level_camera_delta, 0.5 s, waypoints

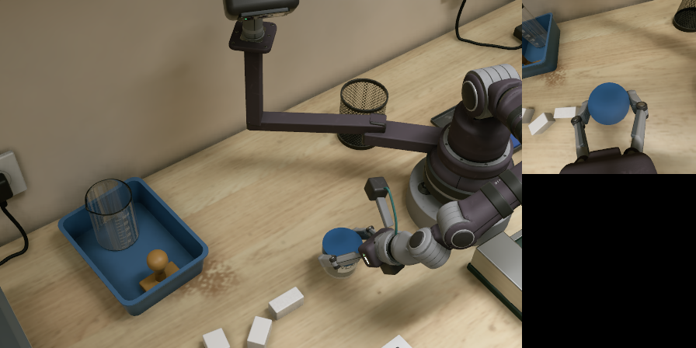R 113 883 634, -48 71 52, 73 0 68, 57. Camera 951, -1 75 66, 100 1 0

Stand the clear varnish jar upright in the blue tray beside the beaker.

R351422518500441500490
